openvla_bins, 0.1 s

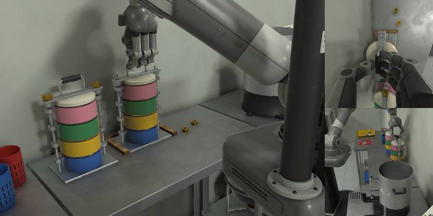R -83 -154 1126, -9 84 54, 58 48 -66, 12, tips 0 -21 175, 30 12 178, 0 15 177, -30 13 178. Camera 559, -4 -93 -38

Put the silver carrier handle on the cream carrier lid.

128 128 128 128 128 128 23 128 125 129 128 131 129 128 130 129 128 130 129
